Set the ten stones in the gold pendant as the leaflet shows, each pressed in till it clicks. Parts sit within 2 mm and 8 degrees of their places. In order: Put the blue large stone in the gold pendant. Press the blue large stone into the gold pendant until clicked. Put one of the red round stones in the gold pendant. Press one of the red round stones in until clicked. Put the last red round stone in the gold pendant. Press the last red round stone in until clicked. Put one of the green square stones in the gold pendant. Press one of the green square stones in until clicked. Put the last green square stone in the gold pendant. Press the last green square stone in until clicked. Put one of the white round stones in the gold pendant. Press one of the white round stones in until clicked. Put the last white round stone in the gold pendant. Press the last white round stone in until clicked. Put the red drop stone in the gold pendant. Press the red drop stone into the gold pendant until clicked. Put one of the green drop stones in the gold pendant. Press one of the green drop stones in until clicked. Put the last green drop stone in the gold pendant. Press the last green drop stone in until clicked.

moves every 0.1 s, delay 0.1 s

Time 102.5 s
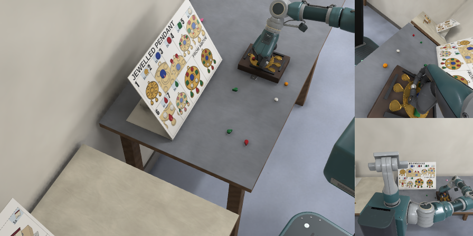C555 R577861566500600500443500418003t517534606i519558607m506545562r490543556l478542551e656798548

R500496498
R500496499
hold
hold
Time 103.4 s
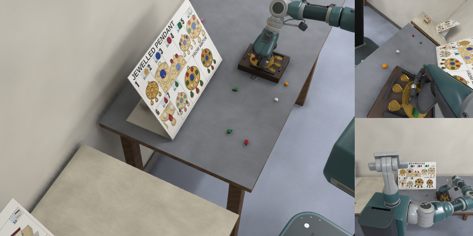C555 R577860566500600500443500418003t517534606i518558608m506545562r490543556l478542551e656798548

R502501499
R501501499
R500502498
R500503498
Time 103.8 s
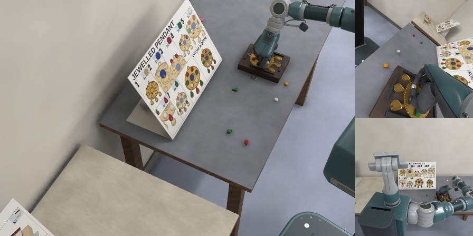C555 R578861566500600500443500418003t517534606i518558608m506545562r490543556l478542551e657798548

hold
hold
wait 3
Rt500501500i500497499
R500500499t500501500i500499500
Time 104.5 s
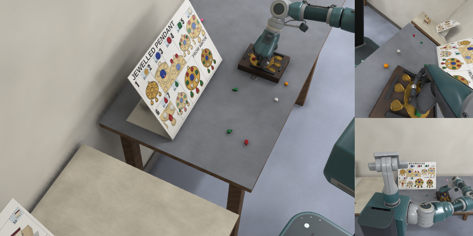C555 R578861566500600500443500418003t517534606i519558607m506545562r490543556l478542551e656798548

R500496499t500499500i500501500
R500492499t500498500i500502500e499494501
R500491499t500497501i500502500
R500494499t500498500
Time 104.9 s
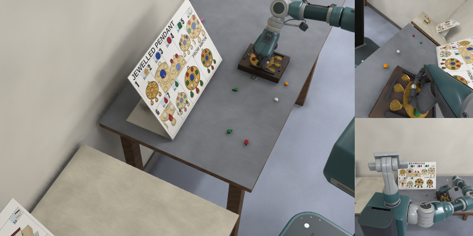C555 R577860566500600500443500418005t517532606i518559608m506545562r490543556l478542551e656797548

R500497498i500501500
Rt501501499i500502500m500499505r500498504l500499504
Rm500499506r500499504l500499503
R500499499m500501507r500498507l501498506
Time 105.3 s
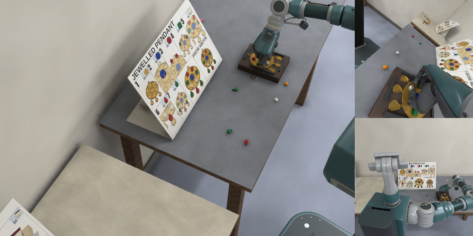C555 R577858566500600500443500418007t517531606i518561608m506544563r490542556l478541551e657796548

Rt500503500i500497500m500500508r500499507l501498506
Rt500505500i500495500
hold
Ri500495500
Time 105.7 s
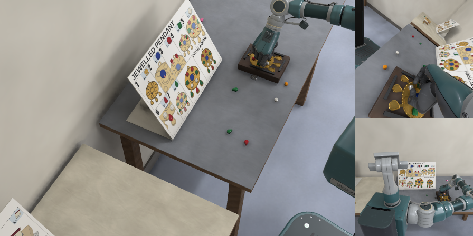C555 R577858566500600500443500418003t517534606i518560608m506544573r490540565l479539559e656796548

Ri501495500
Rt500501500i501495500
Rt500502500i501495499
Rt500503500
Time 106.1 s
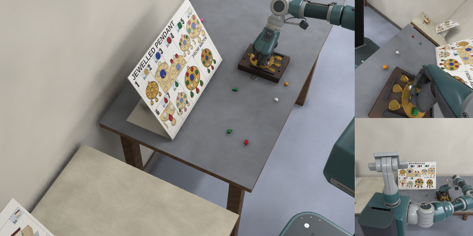C555 R577858566500600500443500418000t518537606i519554608m506544574r490540566l479539559e656796548

Rt500504500i500498500
R500502498t500504500
R500505498t500504500
R500506499t500502498i500497498m500500499r500500499l500501499
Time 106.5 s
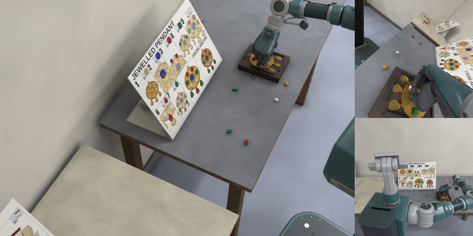C555 R577859566500600500443500418000t517540607i519552608m506544574r490540566l479539559e656796548

R501508499t501507495i501492495m500500497r500500498l500501498
R501510499t502512492i503487492r500500497l501500497
R501510499t502515492i502486492m500500497r500500497l501500497
R501511499i500488493m500500497r500500497
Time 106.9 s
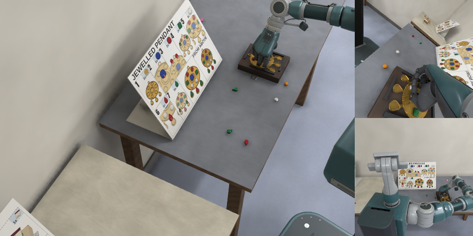C555 R577860566500600500443500418000t517541604i522550605m506544572r490540564l479539558e656797548

R500511500t503514493m500500497r500500497l500500498
R500512500m500500497r500500497l500500498
Rm500500497l500500498
Rm500500497r500501497l500501498
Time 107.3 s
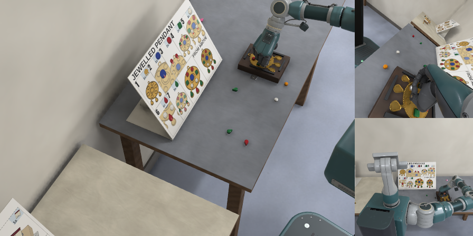C555 R577860566500600500443500418000t516541604i520550606m506544568r490540560l479539555e656797548

Rm500500497l500501498
R500511500
R500506500t503508496i501494496m500500501r500500501l500500501
R500499499t502496501i499508501m500500506r500499504l501498503
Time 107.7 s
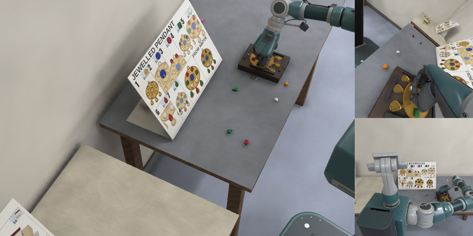C555 R577860566500600500443500418000t516541604i520550606m507544565r491541557l479540552e656797548

R501491493500498500500t501486502i498517502m500499508l500499505
R502483483500496500500t500488501i497517502m500500507r499500507
R504483468500494500500t500489502m500500504r499501504l500499503
R505490457500492500500t500495500i499504500r500501503l500500502
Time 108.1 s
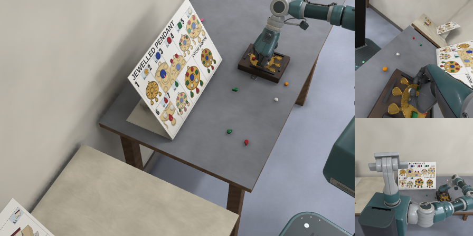C555 R577857563500600500445500416008t517531606i518564608m507543572r490540562l479539557e658796548

R505497454500490500500r500500502e514496497
R505503453500490500500t500499500l500500501e509498498
R504509454499490500500e508501498
R504514457499491500500l501500501
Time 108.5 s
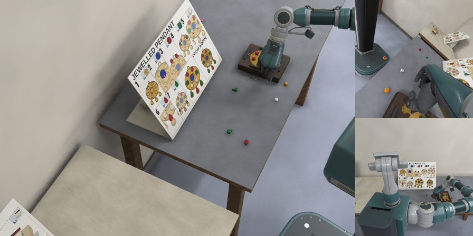C555 R580855544500600501457501410015t517526606i517568608m507543574r490540566l478539559e664794547

R504517466499493500500
R503519476500495500500
R501516487
R501512494
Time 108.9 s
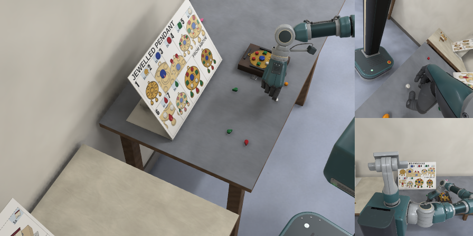C555 R582862530500600500468501405015t517526606i517568608m507543574r490540566l479539559e665797547

R500507497
R500503498
hold
hold
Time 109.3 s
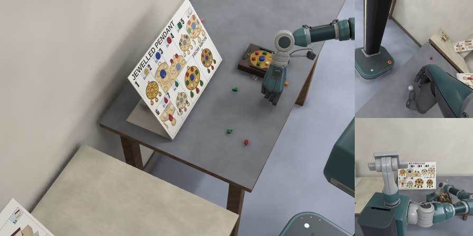C555 R583866528500600500468500405015t517526606i517568608m507543574r490540566l479539560e664798546

R500500499
hold
R500500499500499500500
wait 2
R500502498
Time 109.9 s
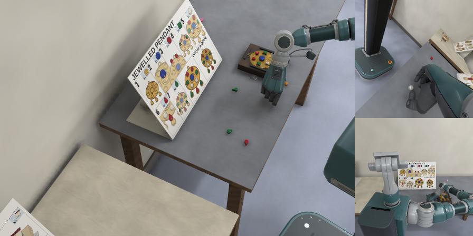C555 R583866528500600500469500405015t517526606i517568608m507543574r490540566l479539560e664798546

R500505498
R500507499
R500508499
R500507499
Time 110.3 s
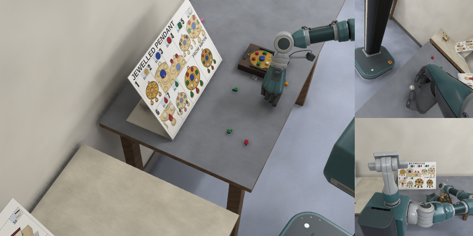C555 R583868528500600500469500405015t517526606i517568608m507543574r490540566l479539560e664799546

R500504498
hold
R500501499
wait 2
R500500499t500505500i500496501
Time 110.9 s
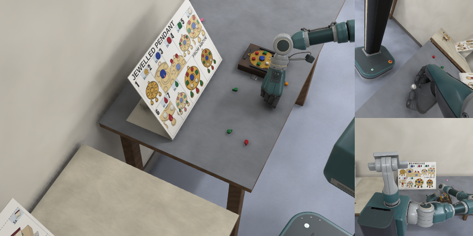C555 R582870528500600500469500405015t517526606i517568607m507543574r490540566l479539560e663800546

R500499499
R500498499i500496501
Rt500502500i500495500
Rt500501500i501495500
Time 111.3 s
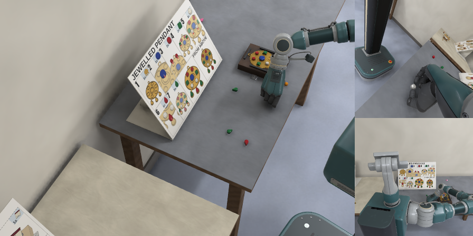C555 R582870528500600500469500405008t517531606i518564608m507543574r490540566l479539560e663800546

Rt500501500i501495500
Rt500503500i500495500
Rt500503500i500495500
Rt500499499i500499499
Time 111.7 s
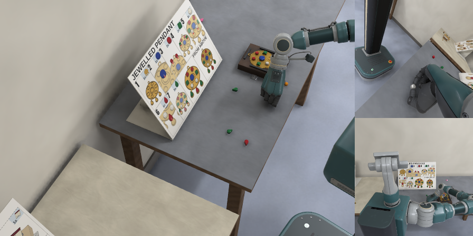C555 R582870528500600500469500405004t517532607i518558609m507543574r490540566l479539560e663800546

Rt501501498i501497497m500500499r500500498l500500499
Rt501504498i501496497m500500497r500500497l500500497
Rl501500497
Rm500500497r500500497
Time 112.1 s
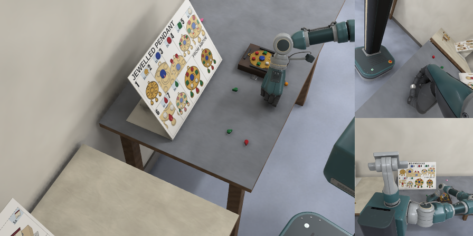C555 R582870528500600500469500405003t518533606i519558607m507543572r490540564l479539558e663800546

Rt500504498i501495498m500500497r500500497l501501497
Rm500500497
R500499499m500500497r500500497
R500493499m500500497r500500497l500500498
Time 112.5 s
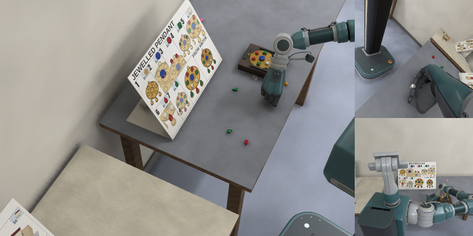C555 R582870528500600500469500405002t518534606i519558608m507543568r490540561l479540554e663800546

R500486500
R500480506500498500500m500500497r500501497l500500498
R500475515500496500500e496489502
R500475528500493500500e491489503
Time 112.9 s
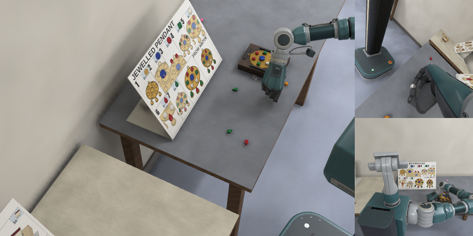C555 R582863531500600500471500404002t518534606i519558608m507544565r490541558l479540552e664798547

R500479539500489500500m500501498r500501499l500501499
R500485545500488500500
R500490548500487499500
R501496549501487499500i501494497r499501499l500501500
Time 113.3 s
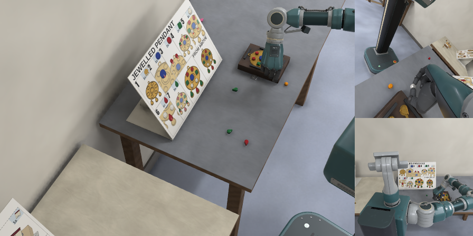C555 R582855548499600500486499401002t518534606i519558608m507544563r490542557l479541551e658795548

R500500548501487500500
R500504540501489500500
R500507530501491499500
R501509519501494499500
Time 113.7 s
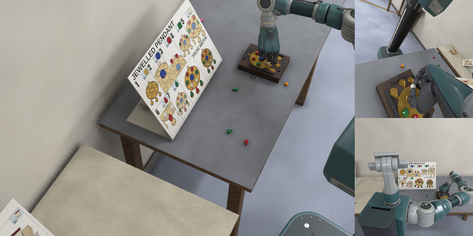C555 R581855568499600499503499400003t518534606i519558608m507545563r490542556l478542551e644796548

R501508510501496499500
R501506504
R500503501
R500501499
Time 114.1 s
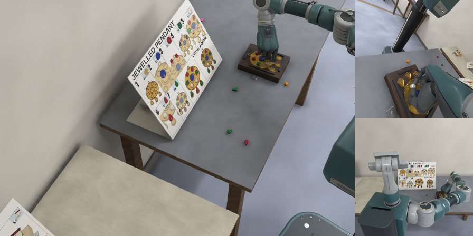C555 R581859572500600500508500400003t518534606i519558608m507545563r490542556l478542551e637798547

hold
hold
R500501499
R500503499
R500504498
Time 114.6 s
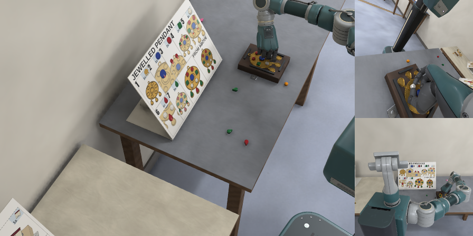C555 R581859573500600500508500400003t518534606i519558608m507545563r490542556l478542551e636798547

R501503498
R501503498
R501503499
hold
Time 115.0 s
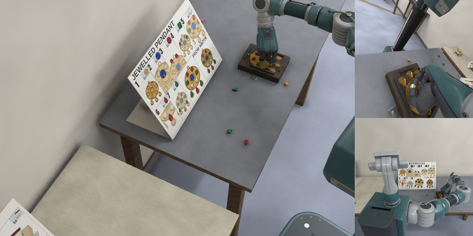C555 R581861572500600500508500400003t518534606i519558608m507545563r490542556l478542551e636799547

hold
hold
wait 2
R500500498t500501500i500497499
R500499498t500499500i500499500
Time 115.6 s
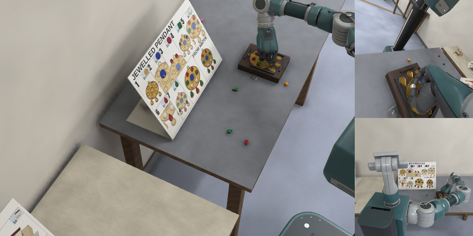C555 R581861572500600500508500400002t518534606i519558608m507545563r490542556l478542551e636799547

R500496499i500501500
R500493499t500498500i500502500e498494500
R500492498t500498500i500503499
R501494497t500498500
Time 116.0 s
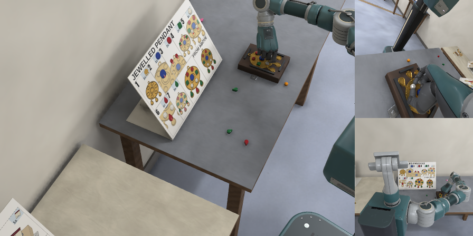C555 R581860573500600500508500400005t518532606i519560608m507545563r490542556l478542551e636798547

R501497497i500502500m500500501r500500501
Rt500501500i500502500m500499505r500499504l500499504
Rt500501500m500499506l500499503
R500499499i499501500m500500506r501497504l501498506
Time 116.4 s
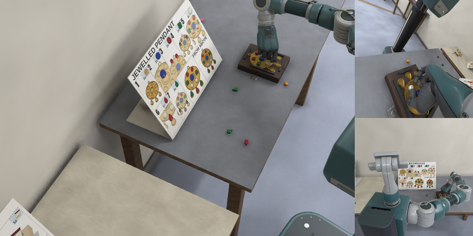C555 R581859572500600500508500400007t518531606i519562608m507544565r490542559l478541553e637797547

Rm500500506r500499505l501499504
Rt500503500i500497500m499500506r500499506l501499505
Rt500505500i501495500
hold
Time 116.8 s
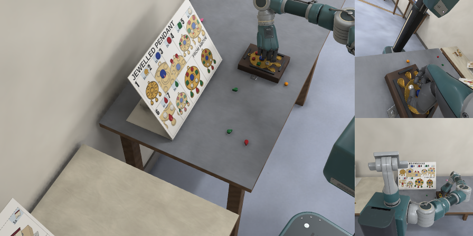C555 R581859572500600500508500400005t518533606i518562608m506543573r490540565l479539559e637797547

Ri500495500
Ri500495500
Rt499501500i500495500
Rt500502500i501495500
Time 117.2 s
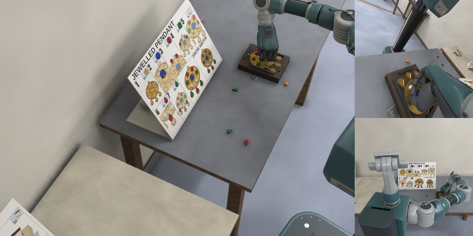C555 R581859572500600500508500400000t518537606i519556608m506543574r490540566l479539560e637797547

Rt500503500
R500500498t500503500i500497499
R500502498t500504500
R500504498t500504500
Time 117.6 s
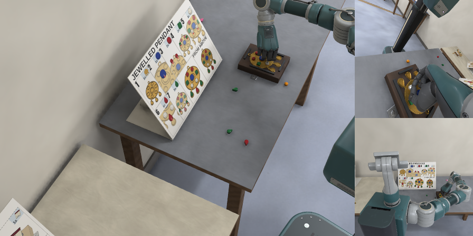C555 R581859572500600500508500400000t518539607i519552608m506543574r490540566l479539560e637797547

R500505499t500501499i500498499
R501507499t501506496i502492496m500500498r500501498l500500498
R501509498t502511493i503488493m500500497r500500497
R501510499t502514492i502486492l501500497
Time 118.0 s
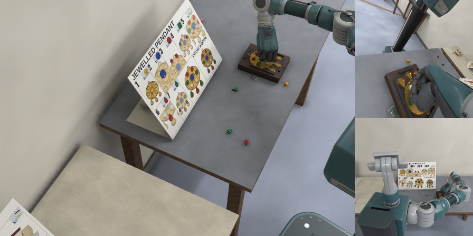C555 R581860572500600500508500400000t518540605i521551606m506543573r490540565l479539559e636797547

R501510499m501500497r500500497
R500511499m501500497r500500497l501501497
Rm500500497
Rm500500497r500500497l500500498
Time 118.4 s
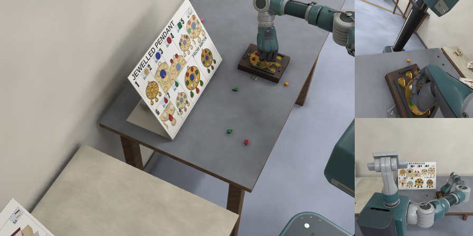C555 R581860572500600500508500400000t517540604i520550606m507544569r490540562l479540556e636798547

Rm500500497l500500498
Rm500500497r500501497l500500498
R500510499t503513493i502488493r500500498
R500504499t502507496i501495496m500500501r500500501l500500501
R500497498500501500500t501496502i499508501m500500506l500499504
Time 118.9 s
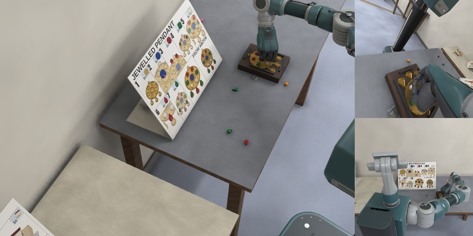C555 R581860572500600500508500400000t517540604i520550606m507544566r490540559l479540553e636798547

R497489489500505500500t500487502i497517502m500501507r500500506l500499503
R493481478500510500500t500485502i497517502m500500506
R488481464501517501500m500500504l500500502
R484487454501524501500r500500502e534495500
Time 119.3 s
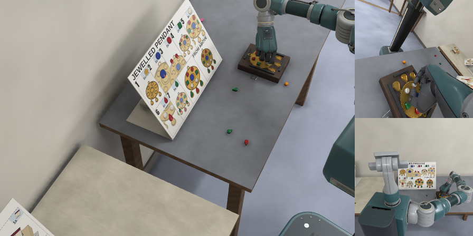C555 R580857569501600500503500400004t517534606i519561607m506544571r490540562l478539556e641796548

R483492449500527500500r500500502e531496499
R481495447499527500500l501500502e526497498
R481498447499527501500e522497498
R481499448500527501500
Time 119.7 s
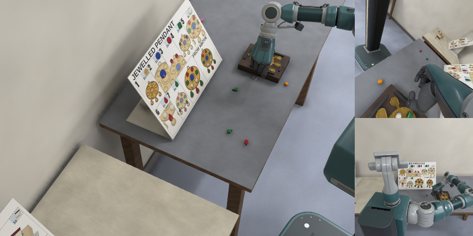C555 R573852547501600501464501407015t517526606i517568607m506543574r490540566l478539558e654794548

R481500449500527501500
R481501449500527501500
R482503450500527501500
R482505451500526501500
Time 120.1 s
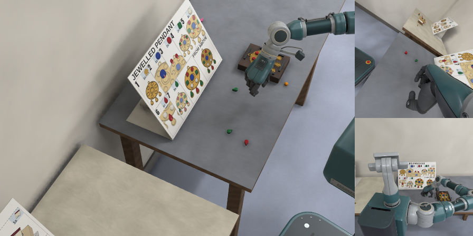C555 R565852525501600501430501429015t517526606i517568607m506543574r490540566l479539559e659793548

R483506452500524501500
R484507453500523501500
R484509453500524500500e472521501
R483513452500525500500e463535498
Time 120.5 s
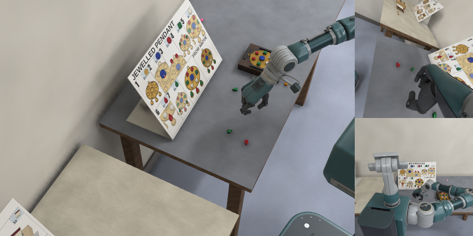C555 R559855504501600500409501459015t517526606i517568607m506543574r490540566l479539559e653793548

R483515458500523501500
R486516467500518502500
R492516478500512501500
R497514487501506500500
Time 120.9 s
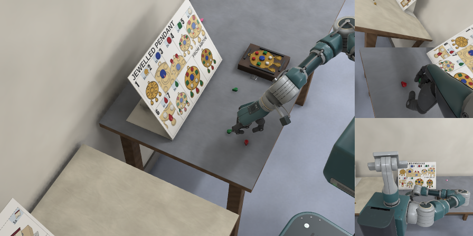C555 R552861486500600500401500490015t517526606i517568607m506543574r490540566l479539559e637806546

R499510494501503500500
R499505498
R500502499
hold
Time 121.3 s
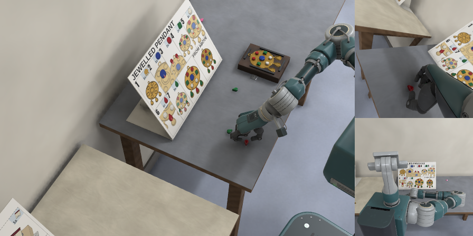C555 R551866483500600500400500496015t517526606i517568607m506543574r490540566l479539559e633811544

hold
R500501499
R500503500
R500505501
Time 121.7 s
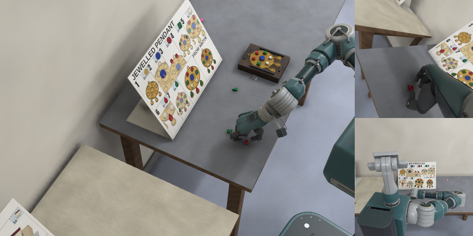C555 R552866483500600500400500496015t517526606i517568607m506543574r490540566l479539559e633811544

R501507501
R501509500
R500507499
R500504499
